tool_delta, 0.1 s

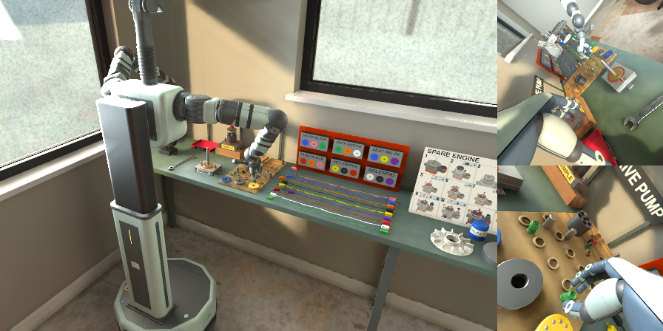R 45 822 1462, 0 100 0, 31 0 95, 21, tips 12 23 104, 20 57 105, 5 56 106, -8 34 55. L -350 625 1807, 0 100 0, -92 0 39, 81, tips 13 10 103, 18 -89 104, 3 -89 105, -11 -90 102. Base. Camera 1638, 1 46 89, 100 -2 0

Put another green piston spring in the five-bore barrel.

R500500502500500500499t500501500i500500500m500500500r500500500 L500500500500500500500 B500500500
